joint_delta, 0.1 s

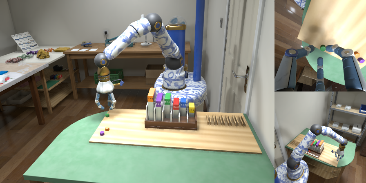R joints 23 35 -28 94 19 56 -58, 418 -337 64, -1 1 -100, 100 0 -1, 37, tips 0 -26 146, 23 13 146, -23 13 146. Torso joints 515. Base. Camera 1473 51 596, -91 -19 -38, -18 98 -5

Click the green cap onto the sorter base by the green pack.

R504509505499505486497501t500500500i500500500m500500500 B500500500
